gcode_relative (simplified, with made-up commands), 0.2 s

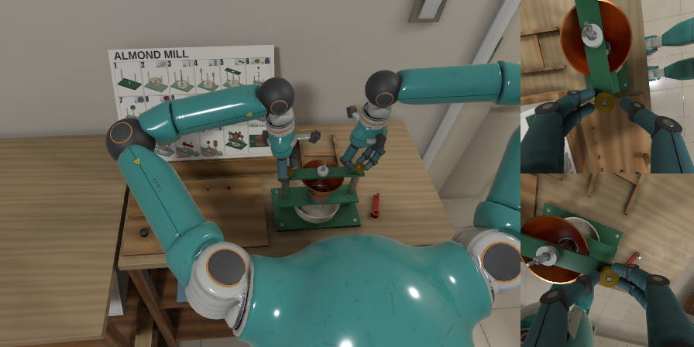R 406 -108 176, 1 0 -100, 38 -93 0, 17, tips 0 -18 145, 12 14 146, -12 19 146. L 402 71 176, 1 -16 -99, -97 23 -4, 35, tips 0 26 145, 12 -25 147, -12 -26 147. Base. Camera -191 207 890, 63 -8 -77, -9 -100 2

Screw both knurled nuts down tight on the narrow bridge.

T1 G91 G1 X0.0 Y0.0 Z0.0 A0.0 B0.0 C0.0 S2.6
T2 G91 G1 X0.0 Y-1.2 Z0.5 A-0.2 B-0.3 C21.7 S34.9
